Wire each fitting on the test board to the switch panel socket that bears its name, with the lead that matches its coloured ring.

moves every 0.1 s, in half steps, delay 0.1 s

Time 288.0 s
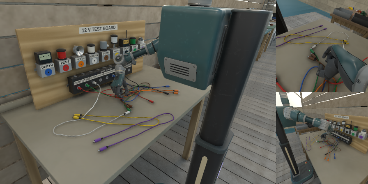C528 R483628479536592483455501411014t518526606i517567607m507544574r490540566l479539560e545547509

hold
hold
hold
R512504493t500505500i500495500
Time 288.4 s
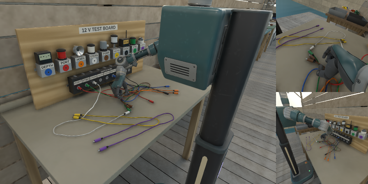C528 R483629478534592480449500414014t518526606i517567607m507544574r490540566l479539560e548548509

R524508486
R532512480501498502500i501495500e523500507
R535512477t500502500e523498507
R537512476500496500500e524500504
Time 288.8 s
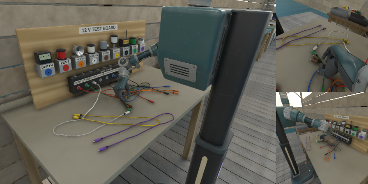C528 R488631475534592480450500413007t518531607i518562608m507544574r490540566l479539560e551549510

R540514476500496500500t500498500i500499500e522502503
R537520476t500502498i500495498m500500498r500500498l500500498
R532522480500498500500t500500499i500499500m499500500r500501500l500500499
R520524487500498500500t500505498i500496498m500500499r500500499l500500499
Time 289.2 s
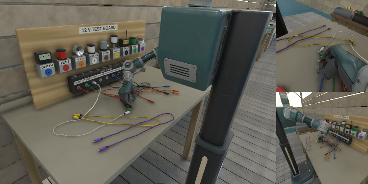C528 R496635471534592481452500412004t518532606i518559607m507544573r490540565l479539559e556549511

R509526493500498500500t500500501i500503501m500500501r500500501l500500501
R502522496m500500501
R500516497t500496501i499505501
R500510497t499492502i498511502
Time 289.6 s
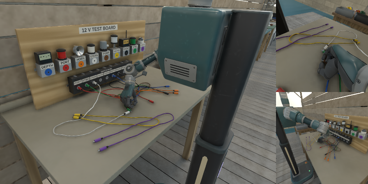C528 R498639469534592481453499412003t518533606i519559606m506544574r490540566l479539559e557551510

R498506497i497513503
R495506497t500495500i498512503
R492506496i498508502
R487506500
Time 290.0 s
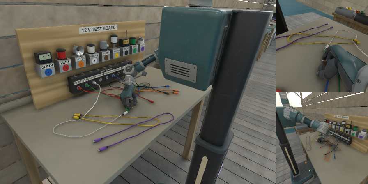C528 R497639469534592481453499412016t517525607i517570607m506544574r490540566l479539559e556552510

R481506505
R479506509i499501502
R480508511t500503500i499500501
R488506507t500505500i500495500
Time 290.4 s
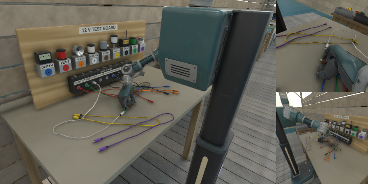C528 R494640470534592480453498412019t517525606i517574608m506544574r490540566l479539559e553552509

R495506504504500499500t500504500
Rt500501500i500495500
Ri500495500
Ri500495500
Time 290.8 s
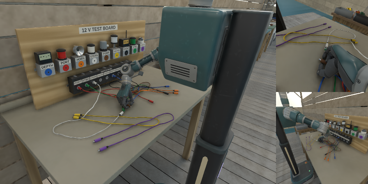C528 R492640470533592481454498411012t517529607i518569608m506544574r490540566l479539559e552553508

Rt500501500i500495500
Rt500502500i500495500
Rt500503500i500495500
Rt500503500i500495500
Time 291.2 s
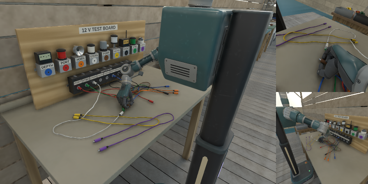C528 R492640471533592481454499411008t517530607i518564608m506544574r490540566l479539559e552553508

R501506502t500503500i500495500
Ri499500500
Rt500502500
Rt500503500
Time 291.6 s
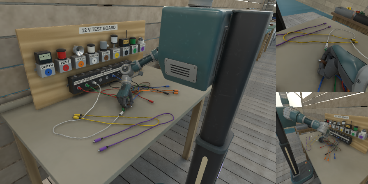C528 R492640471533592482454499411003t517533607i518560608m506544574r490540566l479539559e552553508

hold
Rt500499499i500499500
Rt501502497i501495498m500499499r500500499l500500499
Rt501507496i501492496m500500497r500500497l501500497
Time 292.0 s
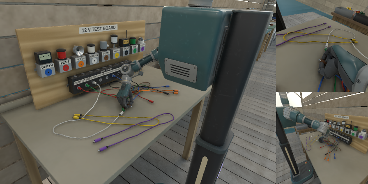C528 R492640471533592481454499411002t517534606i518560608m506544574r490540566l479539559e552553508

Rt501510495i501491495m500500497
Rm500500497r500500497l501501497
Rt501510495i502491495m500500497r500500497
Rm500500497r500500497l500500498
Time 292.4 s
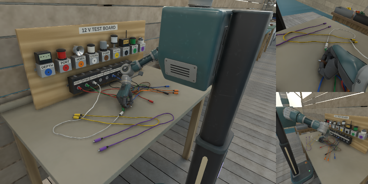C528 R492640471533592482454499411001t517535606i518558607m506544571r490540562l479540556e552553508

Rm500500497r500500497l500500498
Rm501500497r500500497l500500498
hold
Rm501500497r500501498l500501498
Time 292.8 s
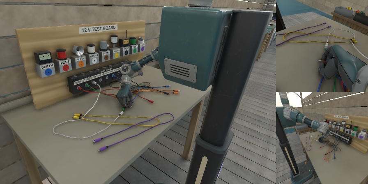C528 R492640471533592482454499411001t517535606i519558607m506544568r490540559l479540554e552553508

hold
hold
Rm500501497r500501499l500501499
Rt502511494i502489494m500501498
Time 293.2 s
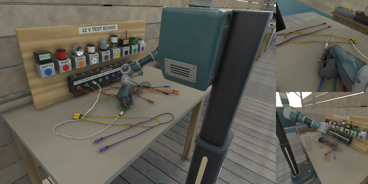C528 R492640471533592482454499411001t517536606i519558607m507544565r490541557l478541552e552553508

R503500500t503520487i504481487m500500499r499502500
R503492500t504529478i505474478r499501500l500500501
R502472499502496499500t505529478
R500448497502490499500t505527480i506474480m500500499r500501499l500500499
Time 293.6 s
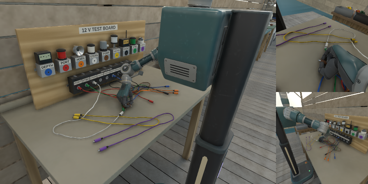C528 R492639471534592482454500411000t517536606i518559608m507545563r490542557l478542552e552552509

R499440506505476496500t504523484i505477483m500501498r500501498l500501498
R500446516506458495500t503518488i504480486m500501498
R500458526509448495500t503517489i504481487r500501498
R502470534510446497500t504521486i505478484r500500499
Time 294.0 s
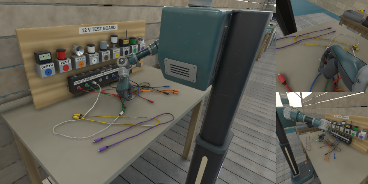C528 R492628474538592493475503403000t517537606i519558608m507546561r490543555l478543550e549546510

R504482540510444497500t504523483i505476481m500500501l501500501
R504488543512444498500t504526480i506474478r500500501
R505492545512446498500t505528477i507473476
R505494545511446501500
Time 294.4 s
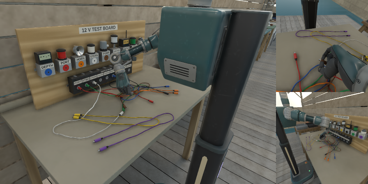C528 R493624485538591516514511402000t518537606i519558608m507546562r490543555l478543550e539542509

R505494545510446503500t504525481i506474479
R506494543510446503500i507473478
R508494545511446504500t504522484i506476482m500500499r500500499l500500499
R508496545511446504500t503518487i505479485m500500498r500501498
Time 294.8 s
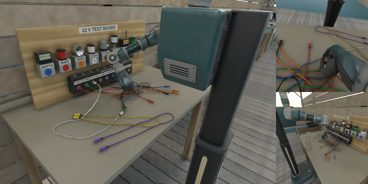C528 R493623495526590535551518416000t518538606i518558608m507546562r490544556l478543551e535539508

R507494548509446505500t502514491i504483489
R507494548508446507500t502513492i503485490m499500500r500500499
R509494549509446508500e517472512
R510494548509446508500m500500502r500499501l500499501
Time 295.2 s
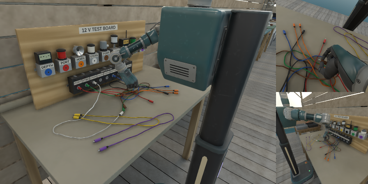C528 R494622507505588546578525443000t518537606i519558608m506546561r490544554l478543550e536534510

R507494548506446508500
R509494549505446509500
R508494552505446509500
R508492552505448509500
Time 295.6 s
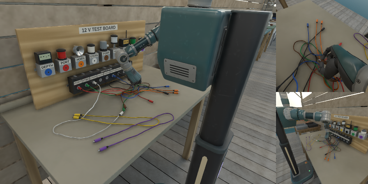C528 R494621518480586547592532479000t518537606i520558608m506546562r490543555l478542550e543529513

R508494552503448510500
R509494554502446512500
R508494555500446510500t502515491i502484489
R506492556500446510500t503518489i503481487
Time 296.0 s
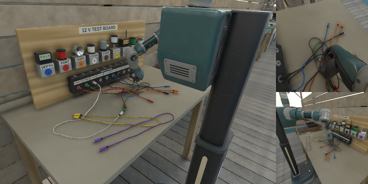C528 R495620529458583535591539516000t518537606i520558608m506546562r490543556l478542550e555525516

R504494556499446511500t502515491i503484489
R501496556497444510500t503518489i504482487e566504499
R495498555496444508500t502521486i505479484l501500500e552506497
R491502556496446508500t503524483i506477481e532504498
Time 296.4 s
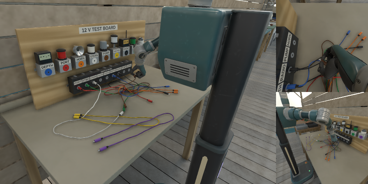C528 R494619540442580513574546549000t519536606i518557608m506546562r490543556l478542550e569524517

R476508560496456508500t503527480i506475479e500504500
R463514563497468505500t504529477i507473476
R457516552498480504500
R462516535
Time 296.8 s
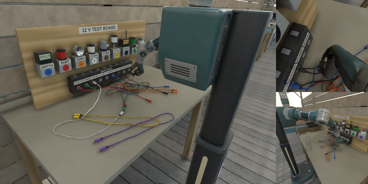C528 R488622552438578493555551566000t519537606i518558608m506546562r490543556l478542550e570525516

R476508519
R491502505
hold
hold
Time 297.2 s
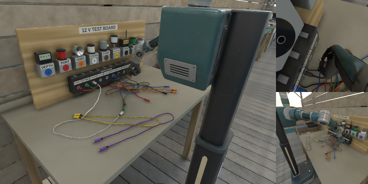C528 R484624556437578491554551567000t519537606i518558608m506546562r490543556l478542550e564527516

R496500498504500502500
R488502502507498505500
R485504504508498507500
R484504505507498509500
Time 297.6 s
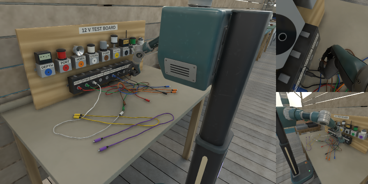C528 R482624556436576493552550569000t519537606i518558608m506546562r490543556l478542550e563528516

R484502505507496509500
R485502507509496508500t503527478i507473475
R488498507508498507500
R489496506505500506500
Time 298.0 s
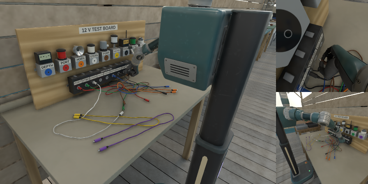C528 R479625558432573496548550572000t519537606i518558608m506546562r490543556l478542550e562530516

R494496505
R497496505
R498496504
R498496501
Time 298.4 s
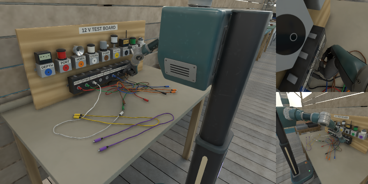C528 R477624560430571497547550573000t519537606i518558608m506546562r490543556l478542550e561531516

R499496498
R501496502501502502500
R501494502502504503500
R503492500502504503500
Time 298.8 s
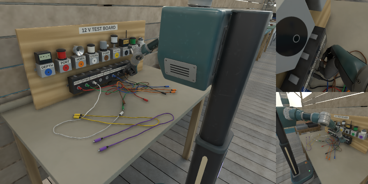C528 R476624560429571498547550573000t519537606i518558608m506546562r490543556l478542550e561531516

R504492502502504503500
R502490503502504503500
R504488505502504503500
R504488505502504503500
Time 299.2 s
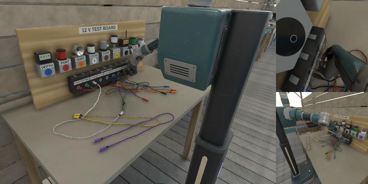C528 R476624560428569500548550572000t518538606i518558608m506546562r490543556l478542550e561531516

R504488505502504503500
hold
hold
hold
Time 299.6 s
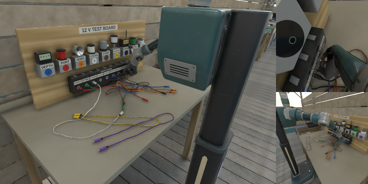C528 R476624561427569502549550572000t517538606i518558608m506546562r490543556l478542550e562531516

hold
R502484503499506498500
R501480502498510497500
R498480504499508498500t504527478i507472473
R492482506500504500500
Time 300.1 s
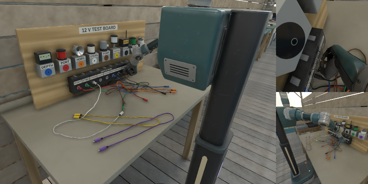C528 R476623561429570503552550569000t517538606i518559608m506546562r490543556l478542550e561531516

R491484507
R488482507
R485480507t506526479i508470472
R482480509
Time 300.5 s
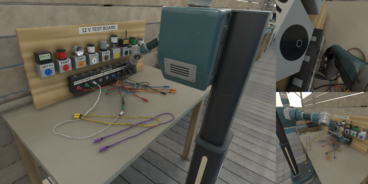C528 R476623561429571504554550568000t515539606i518560609m506546562r490543556l478542550e559531516

R480480511t507525480
R480480511t509525478i508470475e480496501
R480480511e484492500
hold
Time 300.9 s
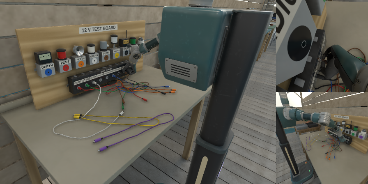C528 R475622562430571504555550567000t514540605i518561609m506546562r490543556l478542550e558531515

hold
hold
R486484508
R492486506
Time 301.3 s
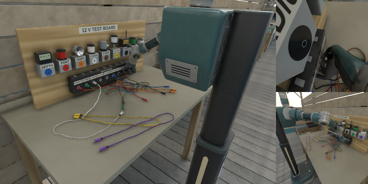C528 R475622562430571505555550567000t516540605i518561608m506546562r490543556l478542550e557530515

R498488504
R501490502
R501490502
hold
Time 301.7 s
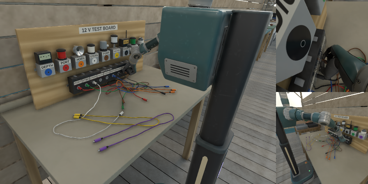C528 R475622561429570504554550568000t517540605i518561608m506546562r490543556l478542550e558530516

hold
hold
hold
hold
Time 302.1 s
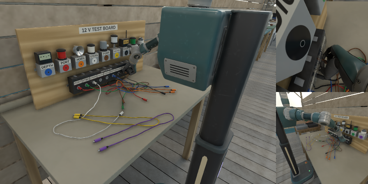C528 R475622561429570504554550568000t517539605i518561608m506546562r490543556l478542550e559530516

R502498496500500500500
hold
hold
hold
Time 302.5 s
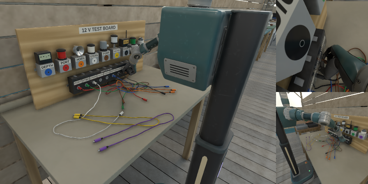C528 R475622561429570504554550568000t518539605i518561608m506546562r490543556l478542550e559530516

R500498497
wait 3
Rt503522483i506474482
Rt501509494i502489494
Rt500499500i500500501
Rt500499500i500502500
Rt500499500
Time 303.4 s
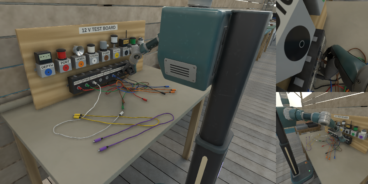C528 R475622561429570504554550568000t517538606i518560608m506546562r490543556l478542550e559530516

Rt500499499i499503499
Rt500496500i499504500
hold
R502498496t500496500i500501500m500500501r500500501l500500501
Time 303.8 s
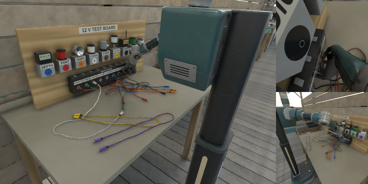C528 R475623561429570504554550568005t517535606i517565608m506546562r490543556l478542550e559530516

R506496498t500497500i500498499m500499505r500498504l500499503
R511494501503500500500m500499506r500499504l501497504
R514496499t500499501m500500506r500498506l500499504
R513500494i500499500m500500506l500499503
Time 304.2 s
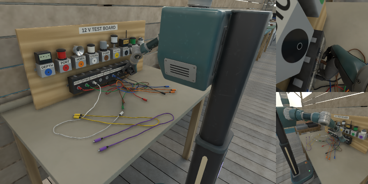C528 R476622562429570505554550568008t517532606i518564608m506545567r490542559l478540553e560530516

Rm500499505r500500504
Rm500500502r500500502l501500502
Rt500502500i500498500m500499502r500500503l501500504
Rt500505500i500495500
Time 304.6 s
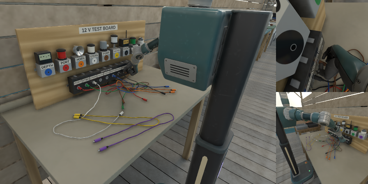C528 R478622562429570505554550568007t517531606i518563608m506544573r490541564l479539557e561530516

R502498496t501500500
Rt500499500i500495500
Ri501495500
Ri501495500
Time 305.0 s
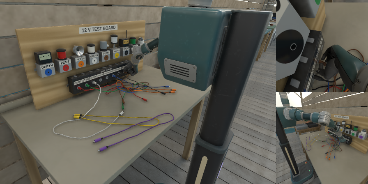C528 R478622561429570505554550568004t518531607i518558608m506543574r490541566l479539560e561530516

Ri501495500
Rt500504498i500497498
Rt501516492i502488491m500500498r500500498l500500498
Rt503527483i505478481m500500497r500500497
Rt505531476i507473474m500500497l501500497
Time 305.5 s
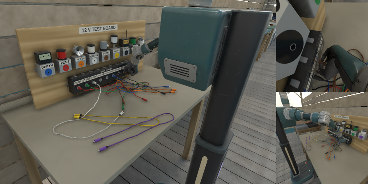C528 R478622561429570505554550568002t518532607i519555609m506543573r490541565l479539559e561530516

Rm500500497r500500497
Rt505532473i507471473m500500497r500500497l501500497
Rm500500497
Rm500500497r500500497l500500498
